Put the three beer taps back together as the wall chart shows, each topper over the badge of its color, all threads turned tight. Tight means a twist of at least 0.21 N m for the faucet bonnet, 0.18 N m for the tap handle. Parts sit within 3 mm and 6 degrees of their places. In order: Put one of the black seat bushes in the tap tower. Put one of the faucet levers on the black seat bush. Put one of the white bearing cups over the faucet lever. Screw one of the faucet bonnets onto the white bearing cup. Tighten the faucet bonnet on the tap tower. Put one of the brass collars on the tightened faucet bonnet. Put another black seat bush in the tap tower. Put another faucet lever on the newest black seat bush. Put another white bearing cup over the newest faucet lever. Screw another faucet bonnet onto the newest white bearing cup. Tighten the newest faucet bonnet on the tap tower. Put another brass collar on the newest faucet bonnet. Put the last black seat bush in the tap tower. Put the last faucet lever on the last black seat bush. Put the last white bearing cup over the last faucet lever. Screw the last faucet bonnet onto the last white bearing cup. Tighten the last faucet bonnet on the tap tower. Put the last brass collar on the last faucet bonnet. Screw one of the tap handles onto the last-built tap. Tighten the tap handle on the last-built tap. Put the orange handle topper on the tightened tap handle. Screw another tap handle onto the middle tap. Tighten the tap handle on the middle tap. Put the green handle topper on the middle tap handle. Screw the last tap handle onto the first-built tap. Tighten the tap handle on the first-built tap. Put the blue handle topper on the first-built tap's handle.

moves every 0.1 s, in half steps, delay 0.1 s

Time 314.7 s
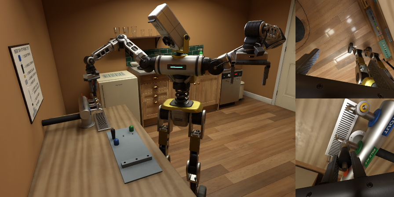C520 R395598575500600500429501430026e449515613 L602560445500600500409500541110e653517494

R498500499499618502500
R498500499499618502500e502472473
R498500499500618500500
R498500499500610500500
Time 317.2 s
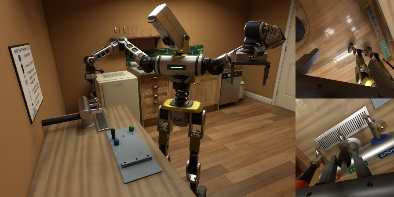C520 R394598575500600500527500404034e448523619 L602560445500600500409500541110e653517494

R500502500500384500500
R500502500500384500500
R500500500500382500500
R500498500500382500500e498524512
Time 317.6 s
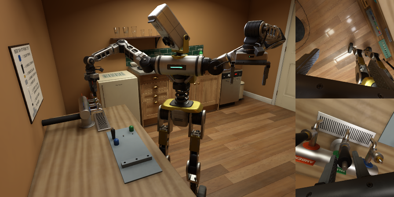C520 R394599575500600500592500461034e448527621 L602560445500600500409500541110e653517494

R500500500500382500500
R500502500500382500500
R500500500500384500500
R500500500500384500500
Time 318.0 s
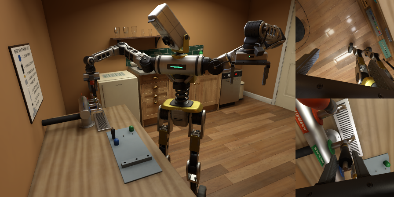C520 R394599575500600500588500547034e447531623 L602560445500600500409500541110e653517494

R500500500500382500500e498520506
R500500500500390500500
R500500500500432500500
R500500500500476500500
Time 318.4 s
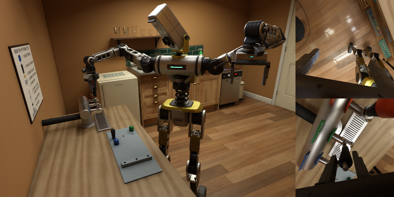C520 R394598575500600500526500597034e447534624 L602560445500600500409500541110e653517494

hold
hold
R500500500500502500466
hold
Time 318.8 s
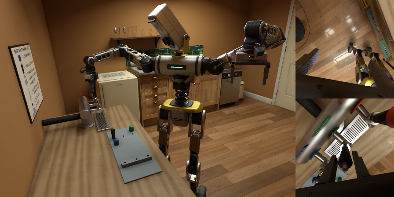C520 R394598575500600500521500598034e447534624 L602560445500600500409500541110e653517494

R501500498500500500500
hold
R501500498500508500500
R501500498500550500500
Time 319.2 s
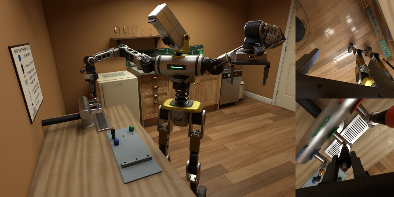C520 R394598575500600500524500597026e447534624 L602560445500600500409500541110e653517494

R501500498500594500500
R501500498500614500500e500490496
R501500498500618500500
R499500497500618500500
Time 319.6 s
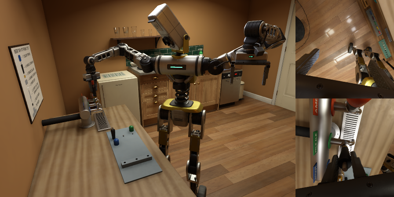C520 R395598575500600500586500552026e448531623 L602559445500600500409500541110e653517494

R499500497500618500500
R499500497498618499500
R499500497498618499500e500486494
R499500497500618500500
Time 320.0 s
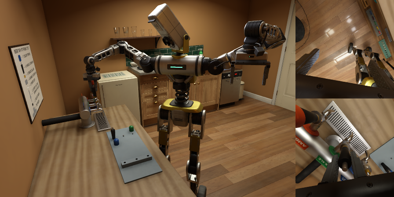C520 R395599575500600500594500466026e448527621 L602560445500600500409500541110e653517494

R499500497500618500500
R497500497498618499500
R497500497498618499500
R497500497500618500500e500482487
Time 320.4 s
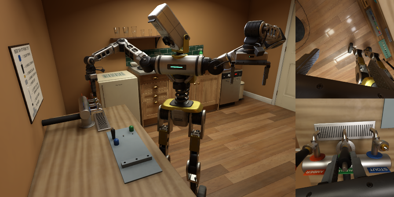C520 R395599575500600500533500405026e448522619 L602560445500600500409500541110e653517494

R497500497500620500500
R496500499498620499500
R496500499498618499500
R496500499499618502500
